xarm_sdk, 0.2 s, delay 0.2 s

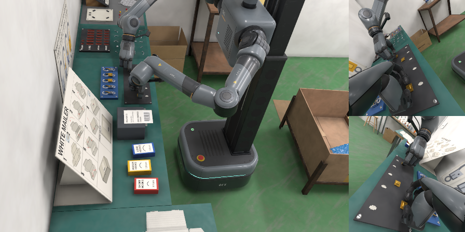R 566 -52 16, 0 0 -100, 28 96 0, 4, tips 17 32 107, 25 60 109, 6 43 74, -13 40 67. L 538 145 16, 0 1 -100, -10 99 1, 4, tips 17 -32 108, 25 -61 109, 6 -44 75, -13 -40 67. Camera 687 1324 1040, -20 -69 -69, -98 17 11
right.set_servo_cartesian([566.0, -52.2, 16.4, -179.7, -0.1, 163.7])
right.set_gripper_position(33)
right.move_thumb(17.4, 31.7, 107.3)
right.move_index(25.2, 60.5, 109.0)
right.move_middle(5.6, 43.4, 74.3)
right.move_ring(-13.1, 40.2, 66.5)
left.set_servo_cartesian([537.7, 144.5, 16.2, 179.2, 0.3, -174.1])
left.set_gripper_position(38)
left.move_thumb(17.2, -31.6, 107.7)
left.move_index(25.2, -60.7, 108.7)
left.move_middle(5.6, -44.0, 74.7)
left.move_ring(-13.1, -40.2, 66.8)

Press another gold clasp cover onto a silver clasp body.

right.set_servo_cartesian([566.4, -53.3, 8.2, -179.7, -0.1, 163.7])
right.set_gripper_position(34)
right.move_thumb(17.4, 31.5, 107.4)
right.move_index(25.8, 60.5, 108.9)
right.move_middle(5.6, 43.4, 74.5)
right.move_ring(-13.3, 40.2, 66.2)
left.set_servo_cartesian([538.2, 144.0, 8.5, 179.2, 0.3, -174.1])
left.set_gripper_position(39)
left.move_thumb(17.3, -31.7, 107.2)
left.move_index(25.3, -61.2, 109.4)
left.move_middle(5.6, -44.1, 74.9)
left.move_ring(-13.2, -40.2, 66.9)
